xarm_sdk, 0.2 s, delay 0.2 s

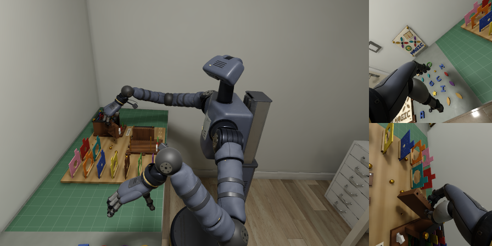R 667 -227 171, 26 -26 -93, 64 77 -4, 12, tips 16 32 124, 24 60 125, 6 59 125, -10 42 56, -22 42 51. L 407 455 246, 0 0 -100, -100 0 0, 96, tips 15 12 123, 21 -106 124, 4 -106 125, -13 -107 122, -28 -104 102. Base. Camera 306 902 784, -7 -88 -46, -100 4 7
right.set_servo_cartesian([667.0, -227.4, 171.5, -177.7, 21.3, 141.2])
right.set_gripper_position(109)
right.move_thumb(16.1, 32.2, 123.6)
right.move_index(23.6, 60.2, 124.6)
right.move_middle(5.7, 58.8, 125.3)
right.move_ring(-10.4, 42.2, 56.0)
right.move_little(-22.1, 42.3, 50.9)
left.set_servo_cartesian([406.9, 454.8, 245.6, 180.0, 0.0, -90.0])
left.set_gripper_position(850)
left.move_thumb(15.0, 12.0, 123.1)
left.move_index(21.1, -105.6, 124.2)
left.move_middle(4.0, -106.2, 125.3)
left.move_ring(-12.6, -106.9, 121.5)
left.move_little(-28.1, -104.4, 102.2)
base.move(0.0, 0.0, 0.0)

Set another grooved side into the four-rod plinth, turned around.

right.set_servo_cartesian([629.6, -208.9, 188.9, -177.6, 21.0, 113.3])
right.set_gripper_position(0)
right.move_thumb(17.4, 56.3, 114.3)
right.move_index(21.5, 50.9, 120.4)
right.move_middle(5.3, 43.9, 117.6)
right.move_ring(-10.6, 42.4, 55.9)
right.move_little(-21.7, 42.3, 50.8)
left.set_servo_cartesian([406.9, 455.0, 245.6, 180.0, 0.0, -90.0])
